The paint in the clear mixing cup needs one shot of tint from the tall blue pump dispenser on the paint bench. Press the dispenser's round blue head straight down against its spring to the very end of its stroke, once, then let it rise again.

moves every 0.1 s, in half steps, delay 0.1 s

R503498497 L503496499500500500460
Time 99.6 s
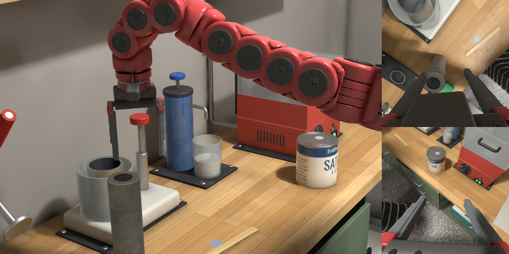C521 R660630657432573501501500600080e718600613 L469633544500600500599500514080e513570524

L503494510501498503460
L501488526503498503460
L501482551508494507460
L501474577511492510460
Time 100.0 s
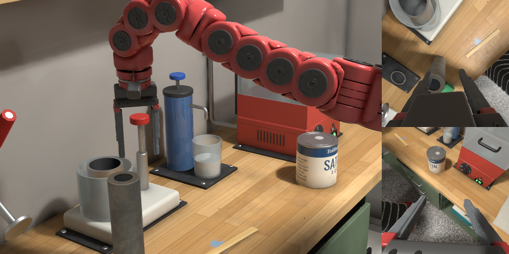C521 R660630657432573501501500600080e718600613 L469632547499600501599501515050e513570525

L504468599514490514460
L506464616516488514472
L507462625518486515500e516494557
L509460630521484514500
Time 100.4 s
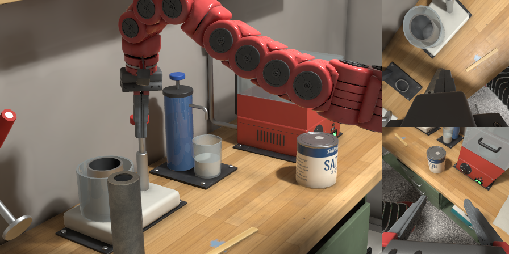C521 R660630657432573501501500600080e718600613 L469628563492599508597506522000e515571531

L512462629523484514500
L514462630523484514500
L518464631523486514500
L519466632523486512500e524498564
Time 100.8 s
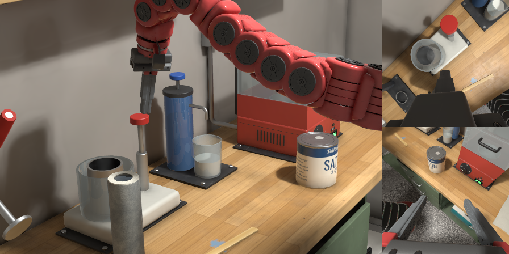C521 R660630657432573501501500600080e718600613 L471622585483597519594511532000e518570540

L523468633525486513500e525512568
L524468631525484513500e527522573
Re501498503 L526470630527484514500e532524573
R501498498 L530472631528482512500
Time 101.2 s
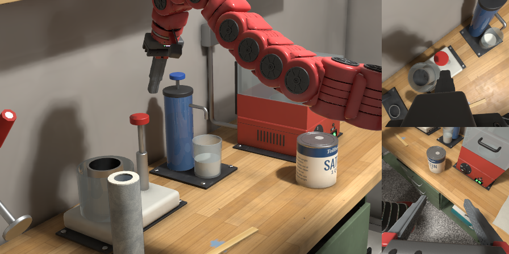C521 R660630657432573501501500600080e718600613 L474617608474592530590513541000e522571552

L533478628526484509500
Re501498503 L537480630526484509500e541526578
L537482630526484509500e542526578
Re503498503 L539486630529482508500e546530582
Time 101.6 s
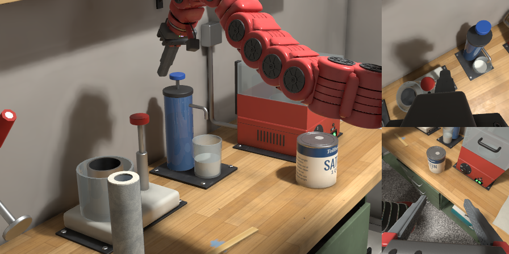C521 R660630657432573501501500600080e718600613 L479613630466585540585510551000e528574563

Re501500503 L535488625527484507500e545532584
L532492619526484505500
L527498605524486504500
L520498594520488505500
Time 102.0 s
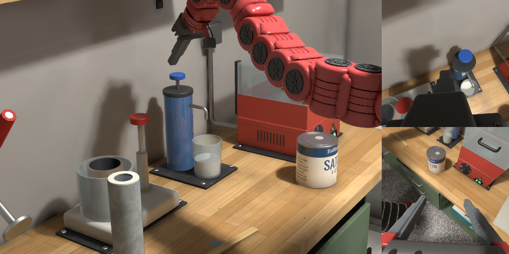C521 R660630657432573501501500600080e718600613 L484612649460578548580505559000e535579577

Re501500504 L511500572516492503500e523514555
L504498554e517508548
L501500534506496502500e510506533
L498498516504498501500
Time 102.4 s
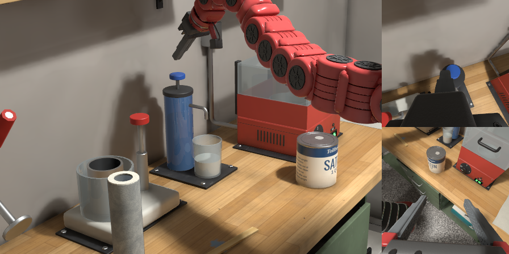C521 R660630657432573501501500600080e718600613 L487612664456573553577500564000e540580586

hold
hold
hold
hold
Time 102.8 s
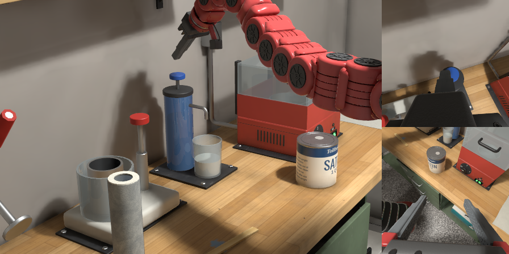C521 R660630657432573501501500600080e718599613 L487612665455572553576500565000e540580588

hold
hold
L503494497
hold
L503494497
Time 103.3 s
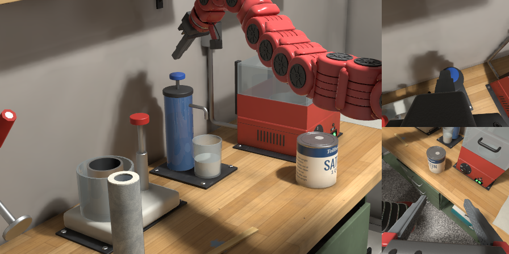C521 R660630657432573501501500600080e718599613 L487612665455572553576500564000e540580588

hold
hold
R503498499 L502502507
L501508515
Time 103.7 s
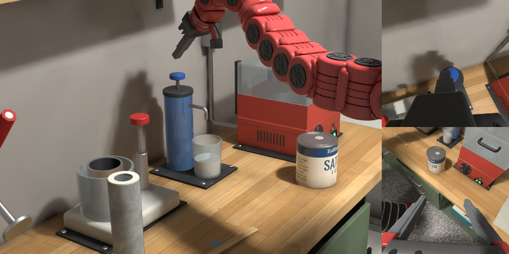C521 R660630657432573501501500600080e718599613 L487612665455572553576500564000e540580588

L500520525e505498527
R501498498 L501530528e508512532
L502544524
L502546518
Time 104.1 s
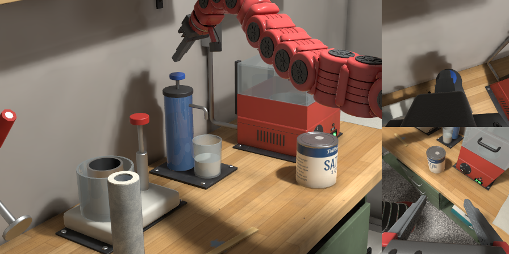C521 R660630657432573501501500600080e718599613 L487616669456572553576500564000e541580591

L501544509
L501540503
L501538498
Re500500506 L501538496e501518498
